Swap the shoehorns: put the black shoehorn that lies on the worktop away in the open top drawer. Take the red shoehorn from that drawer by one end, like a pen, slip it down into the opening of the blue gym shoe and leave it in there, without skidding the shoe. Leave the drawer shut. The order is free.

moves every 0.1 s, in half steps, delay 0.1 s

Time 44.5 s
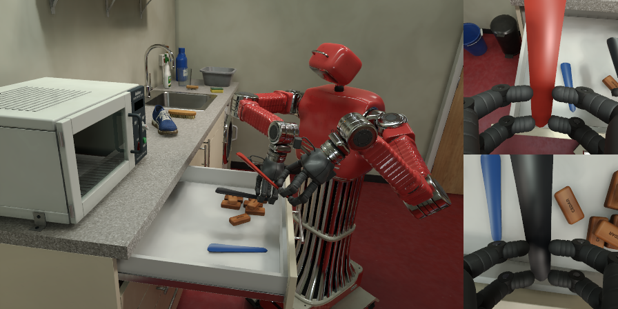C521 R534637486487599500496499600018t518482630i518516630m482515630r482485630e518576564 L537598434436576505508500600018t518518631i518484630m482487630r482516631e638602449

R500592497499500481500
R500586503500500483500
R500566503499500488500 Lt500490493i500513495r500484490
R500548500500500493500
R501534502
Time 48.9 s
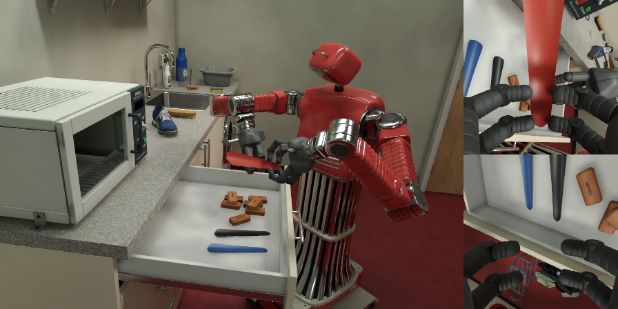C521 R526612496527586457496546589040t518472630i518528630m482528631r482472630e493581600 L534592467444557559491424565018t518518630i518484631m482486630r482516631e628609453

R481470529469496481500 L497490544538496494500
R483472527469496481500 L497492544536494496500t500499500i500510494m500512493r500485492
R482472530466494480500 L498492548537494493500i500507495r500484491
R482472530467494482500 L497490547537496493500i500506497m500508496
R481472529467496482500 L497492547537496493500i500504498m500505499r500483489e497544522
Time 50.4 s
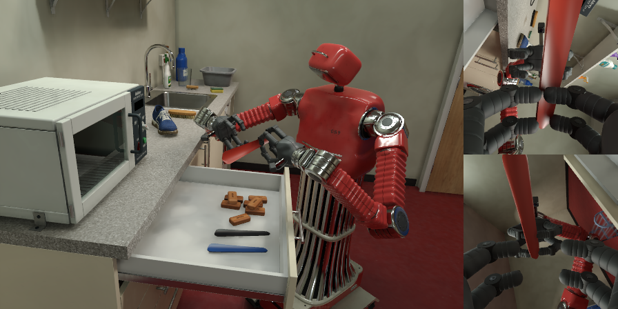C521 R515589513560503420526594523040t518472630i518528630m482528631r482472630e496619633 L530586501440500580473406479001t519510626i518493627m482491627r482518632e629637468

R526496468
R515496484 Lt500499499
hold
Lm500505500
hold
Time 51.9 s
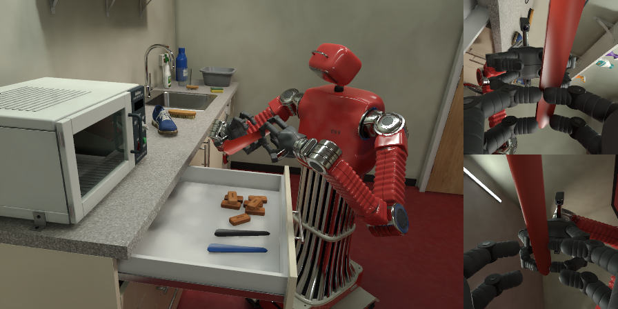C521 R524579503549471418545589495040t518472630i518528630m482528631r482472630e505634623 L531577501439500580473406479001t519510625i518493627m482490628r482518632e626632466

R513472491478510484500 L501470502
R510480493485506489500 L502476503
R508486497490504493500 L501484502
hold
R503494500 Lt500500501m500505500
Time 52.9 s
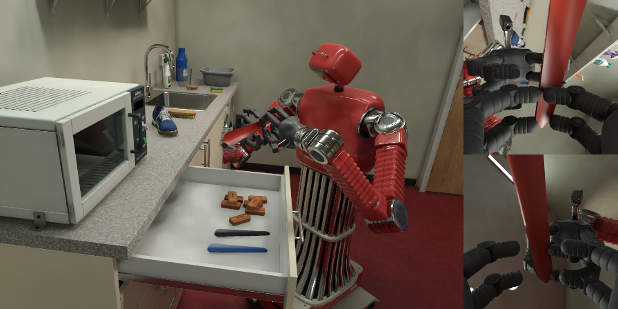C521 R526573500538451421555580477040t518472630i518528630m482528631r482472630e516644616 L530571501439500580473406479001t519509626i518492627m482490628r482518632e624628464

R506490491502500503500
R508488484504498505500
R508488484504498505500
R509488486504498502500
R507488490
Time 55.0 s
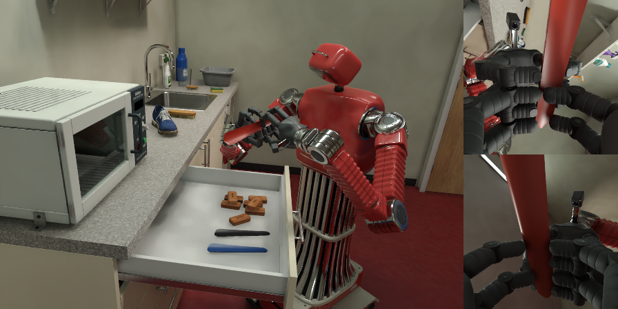C521 R528570496540455420552583480023t518477630i518516630m482520630r482485631e511639612 L530571501439500580473406479001t519509626i518492627m482489628r482517632e624628464

Rt500505498i500495497m500493498r500504497
hold
Rr500504497
Rt500505498i500494497r500505497
Rm500494498r500506497
Rt500506497i500493496m500493497r500507496
hold
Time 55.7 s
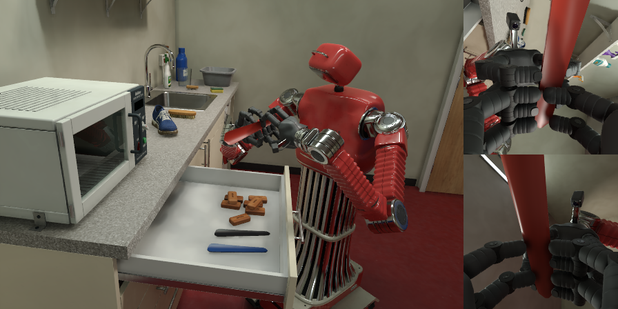C521 R528570496540455420552583480021t518479630i518516630m482518630r482486630e511639612 L530571501439500579473406479001t519509626i518492627m482489629r482517632e624628464

Rt500507497i500491496m500491497r500508496
Rt500508497i500490495m500491496r500509495
hold
Rt500509496i500488494m500489495r500511494
R503494500
Rt500510495i500487494m500488495r500512493
hold
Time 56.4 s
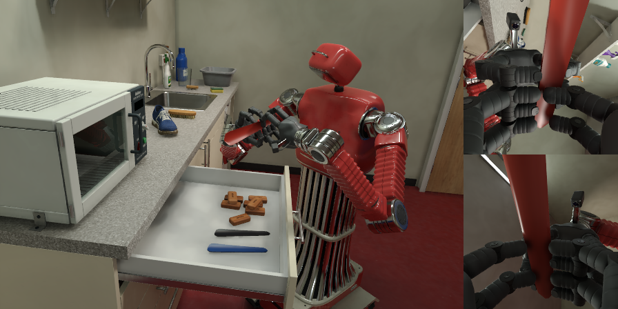C521 R528570495540455420552583480021t518479631i518516630m482518629r482487630e511639612 L531571501439500579473406479002t519509626i518492627m482489629r482517632e624628464

hold
Li500503499m500503499r500490494
Li500501500m500501500r500499500
Lt500501500i500499500m500499500r500501500
Lt500501500
L502498503t500501500i500498500m500498500r500501499
Lt500502500i500498500m500498500
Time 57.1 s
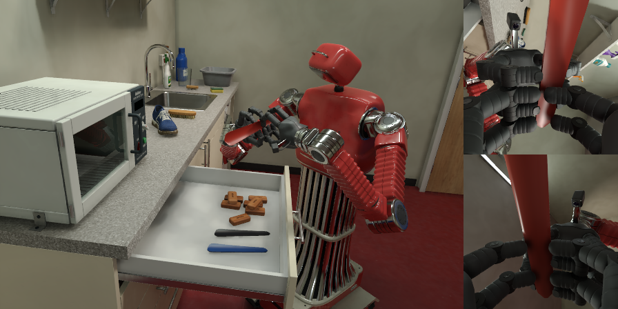C521 R528570496540455420552583480021t518479631i518516630m482517629r482486631e511639612 L531571501439500580473406479003t519510626i518491627m482488629r482519632e624628464

Lt500506501i500494500m500494500r500504499
Lt500513503i500488502m500490501r500508499
Rt500507496i500491496m500493498r500509494 Lt500515505i500485502m500488501r500512499
Rt500504497i500495498m500497500r500505496 Lt500511503i500487502m500489501r500508499
Ri500496499m500499501r500504497 Lt500507503i500491502r500503500
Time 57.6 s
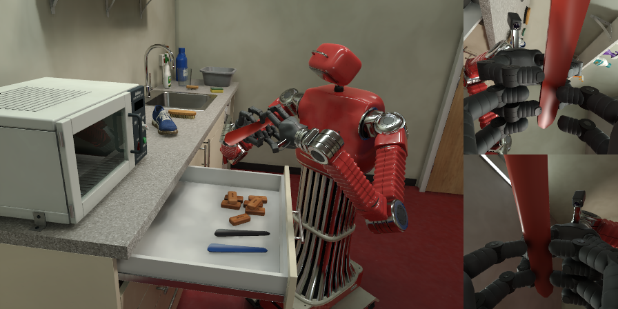C521 R528570495540455420552583480021t518479630i518516630m482517629r482486631e511638612 L531571501439500580473406479033t519526630i518476629m482476630r482530630e624628464

Lt500505501r500499500
Ri500494497m500497499r500505497 Lt500502500
Lt500499500i500499500
Ri500491495m500495497r500505497 Lr500499500
Rt500504499i500490495m500494497r500506497
Ri500489494m500493496r500507496
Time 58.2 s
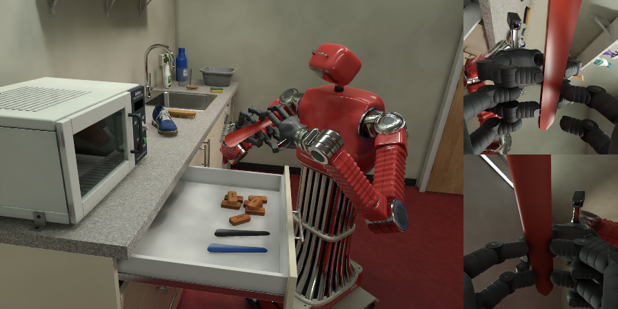C521 R528570495540455420552583480021t518480629i518517631m482518631r482487630e511638612 L531571501439500580473406479041t519528631i518472631m482472630r482529630e624628464

hold
Rt500506498i500488493m500491496r500509496
hold
Rt500507497i500486492m500490495r500510495
Rt500507496i500485491m500489494r500511494
hold
Rt500508496i500484490m500487493r500513493
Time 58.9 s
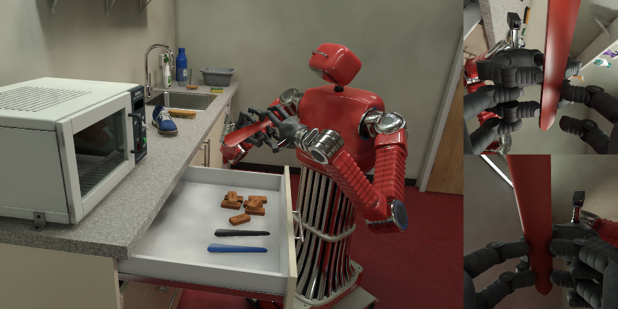C521 R528570495540455420552583480020t518481630i518517631m482517630r482486630e511638612 L531571501439500580473406479041t519528631i518472631m482472630r482529630e624628464

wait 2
Rr500512494
hold
R499502508 L506496495
R491508521 L515496484
R483514537503498500500 L526500468
R475516553508496504500 L535506460497498500500
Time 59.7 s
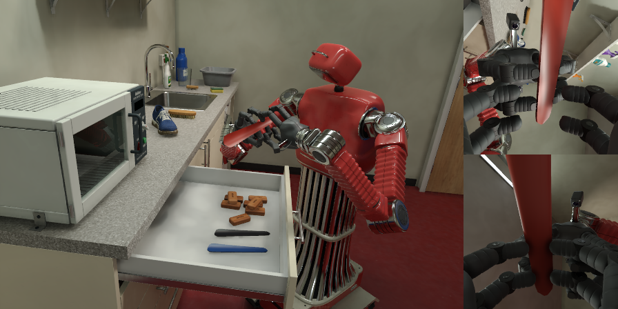C521 R527571497540455420552583480019t518481629i518517631m482517630r482486630e512639614 L532571499439500580473406479041t519528631i518472631m482472630r482529630e625628463

R466514565518496507500 L542518459494496499500t500497500i500504500m500503501r500497500
R462504573524492509500t500507497i500483489m500487492r500512495 L548536470492494499500t500493500i500507500m500506501r500493500
R453496581530492508500 L551558478488488497500t500490499i500510500m500510500r500490500e574528506
R447492583530494503500e460428598 L551576485484484495500t500490500i500511500m500511500r500489500
R439490586525498497500e476440597 L552586489481484494500i500505500m500505500r500495500
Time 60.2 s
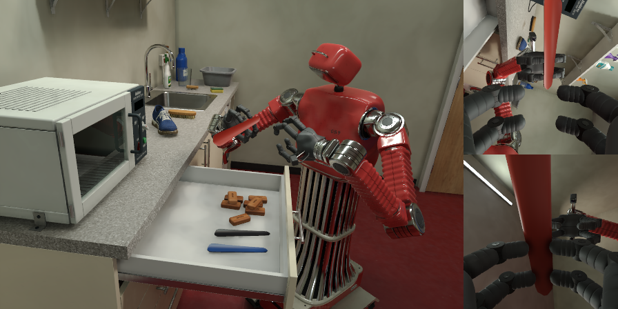C521 R516574516546474415548587500020t518481630i518517631m482517630r482486630e501627640 L544582489434507575472405484025t519520631i518479631m482479631r482521630e644633463

R432488587519504489500 L555588490481484494500i500504500m500504500r500495500
R430490584514508482500r500511496 L552586489482484496500t500504498i500504498m500504498r500496498
R427486583512510479500 L552586489482482496500t500503500i500501500m500501500r500499500
R430486581509512476500 L551586492481482494500t500499500i500501500m500501500r500499500
R427484580508514474500 L551588492481484494500t500497499i500503499m500503499r500497499
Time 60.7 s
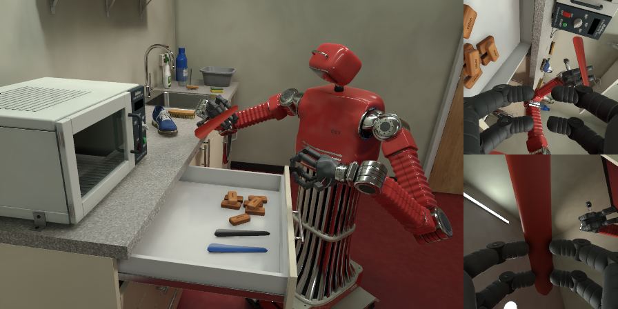C521 R499573536540482410559580510020t518481630i518517631m482517630r482486630e501619658 L556603486424520562470405494017t519518630i518486630m482485630r482515630e665638468

R426484582507516472500 L551588492481484494500t500494497i500509496m500509496r500491496e585516552
R426484579506516471500 L550586491482482493500t499500500i500500501m500500501r500500501e578516559
R426484579506518471500 L552588489482482493500t500500502i500497502m500497502
R425482580505518469500 L553590491481482494500t500501502
R426482579505518469500 L549588492481484494500
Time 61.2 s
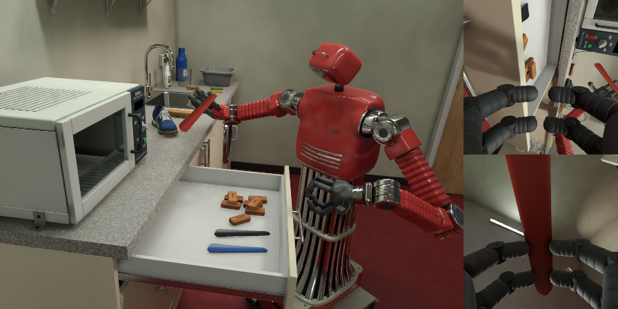C521 R479569557522480404578562505020t518481630i518517631m482517630r482486630e507610678 L569628483417533545465406504011t518515630i518488630m482488630r482512630e688642483

R423484578504520468500 L546592491481484494500m500499500
R426484579504520468500 L534588492485486496500
R427484580502520469500i500483488m500486491 L519584496490490497500
R427482580502520472500e526468536 L503568500495494496500
R429484582502522472500e526486528 L494550502
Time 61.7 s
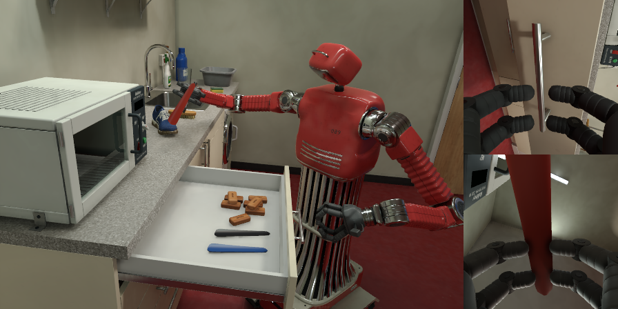C521 R459565578499481402592537492020t518481630i518517631m482517630r482486630e515599692 L579651481414541529461409513013t519515631i518486631m482486631r482514631e701645501

R434484583500522470500e525496524 L494526502
R434484586499522471500 L496508501
R433482588499522471500
R436482589497522472500 L500498500
R442484590496524474500
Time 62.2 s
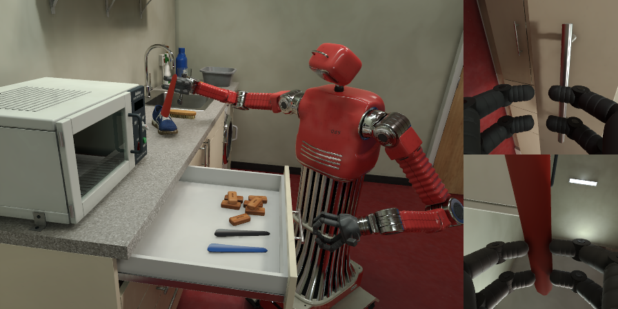C521 R438561603473485405595509472020t518481630i518517631m482517630r482486630e521596699 L577659481414543527460409513013t519515631i518486631m482485631r482514631e700647503

R444484593496524474500
R444484596494526475500
R448484595492526476500
R452486597491528477500
R457486601492528479500
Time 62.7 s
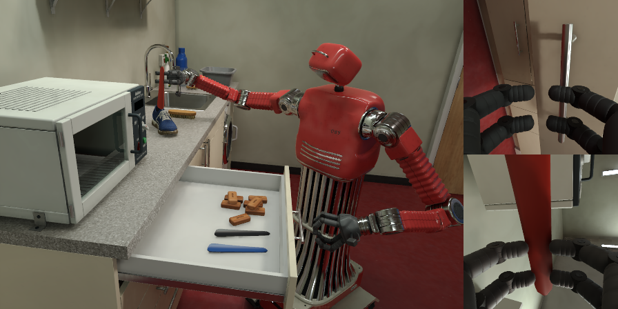C521 R422558628450489414586486451020t518481630i518517631m482517630r482486630e525596701 L577659481414543527459410513013t519515631i518486631m482485631r482514631e700647503

R463486599490530480500
R466486599489532481500r499510496
R469488600487532482500
R467488601487532482500
R466488602487532482500
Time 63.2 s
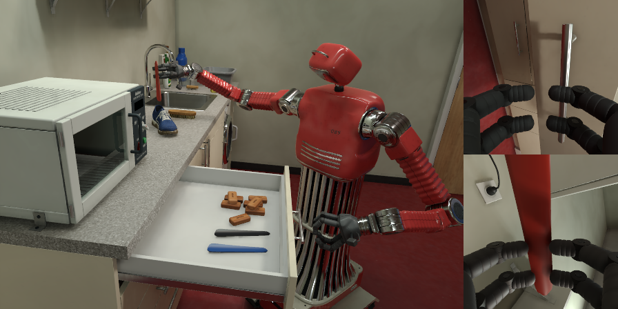C521 R413556652429492430568468434020t518481630i518516631m482517630r482486630e528596703 L578659481414543527459410513013t519515631i518486631m482485631r482514631e700647503

R468486598487530482500
R474498583488526484500
R483518562491522487500
R493534535494516492500
R500534507e519512509
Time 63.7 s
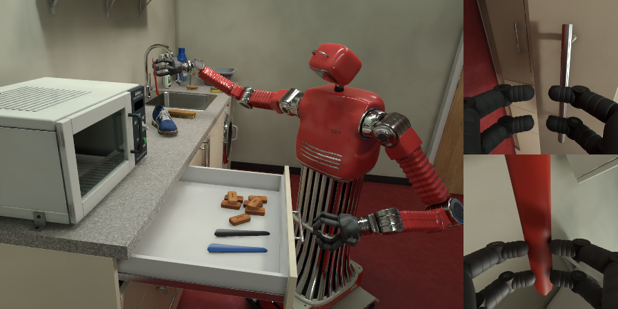C521 R405556676413498451544452424020t518481630i518516631m482517630r482486630e529594705 L578659481414543527459410513013t519515631i518486631m482485631r482514631e700647503

R502526493
hold
hold
hold
hold
hold
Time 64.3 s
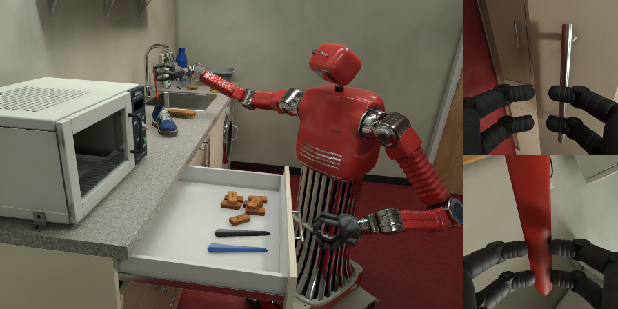C521 R405562676412499453541451423020t518481630i518516631m482517630r482486630e532596706 L578659481414543527459410513013t519515631i518486631m482485631r482514631e700647503

R500498500
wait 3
R504510495500500497500
R506524491502500496500
R507534490500500497500
R508538487499500498500i499483488m499486491r499510497
R509540486
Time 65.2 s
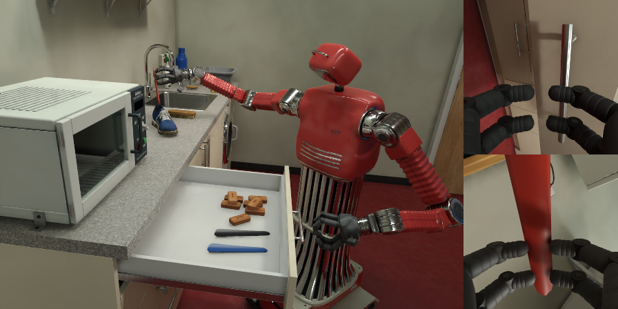C521 R406567674411501453540450423020t518481630i518516631m482517630r482486630e533597706 L578659481414543527459410513013t519515631i518486631m482485631r482514631e700647503

R508540487496500498500
R506534491
R505530494496498498500
R505528494496498498500
R504528495495500496500
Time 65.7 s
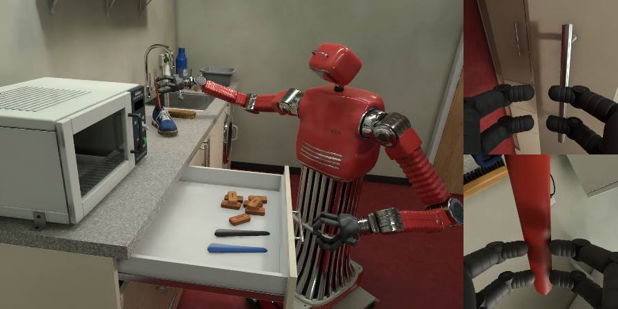C521 R408578671412501453540447425020t518480631i518516630m482516630r482485631e537603707 L578659481414543527459410513013t519515631i518486631m482485631r482514631e700647503

R504528495494500495500
R503526498492500496500
R502526499492500496500
R500522500492500496500
R500518500489500495500
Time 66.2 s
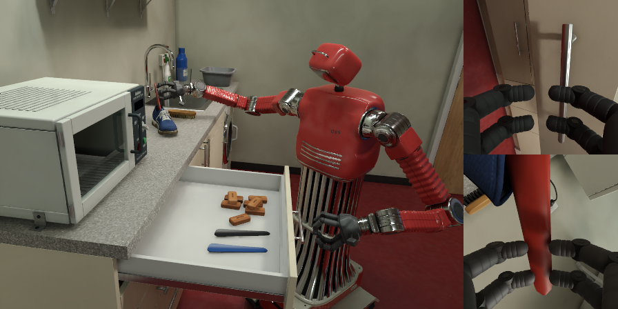C521 R408585670412501453537441428020t518480631i518516630m482516630r482485631e539605707 L578659481414543527459410513013t519515631i518486631m482485631r482514631e700647503

R500514503489500495500m499487492r499511496
R500508503i499484490m499487492r499511496
R501502502
hold
hold
Rt500506497i499487492m499490494r499508497 L485498503
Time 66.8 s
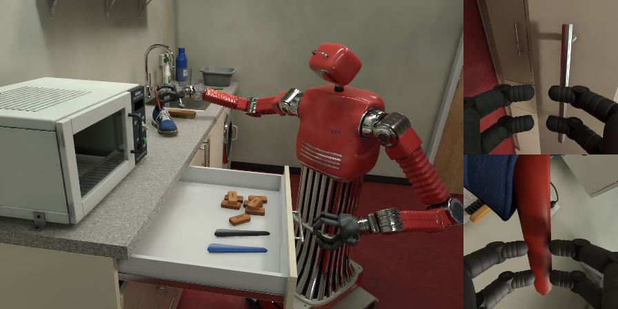C521 R408588671412501453536436432020t518480631i518516630m482517630r482485631e539607707 L578659481414543527459410513013t519515631i518486631m482485631r482514631e700647503

Rt500502499i500495498m500496498r500503499 L469500505
Rt500499500i500501500m500501500r500500501 L458500506
Rr500499500 L451500508
Rt500499500 L447498509501500502500
Rt500498500i500503500m500503500r500497500 L440500509501498502500
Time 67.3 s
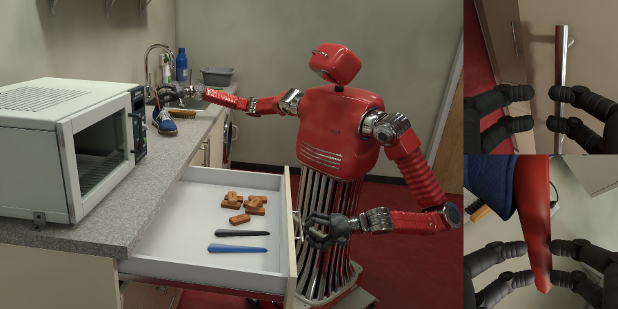C521 R408588671412501453536436432021t518479631i518517630m482517630r482485631e539607707 L568659482414542527460409513011t519513629i518486631m482485631r482514631e691650499

Rt500495500i500506500m500505500r500494500 L427502512501498502500e434532494
Rt500493500i500509500m500509500r500489499 L415500513500496503500t500502503
Rt500491501i500511500m500511500r500488499 L411498513500496503500
R501498502t500491503i500511502m500512503r500487501 L413498514501496502500t500503503
R510492510t500490508i500512507m500512508r500488507 L415498513501496502500
